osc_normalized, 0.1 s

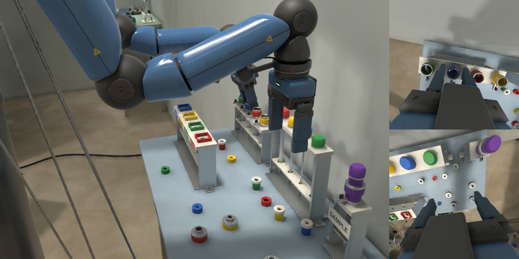R 519 -276 248, 0 0 -100, 0 -100 0, 94. L 619 165 140, 30 0 -95, 0 -100 0, 42. Base. Camera 192 -887 584, 20 88 -43, 97 -24 -4

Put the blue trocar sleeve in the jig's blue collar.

[0.000, 0.000, 0.000, 0.000, 0.000, 0.000, -1.00, 0.001, 0.000, -0.003, 0.000, 0.000, 0.000, 0.96, 0.000, 0.000, 0.000]
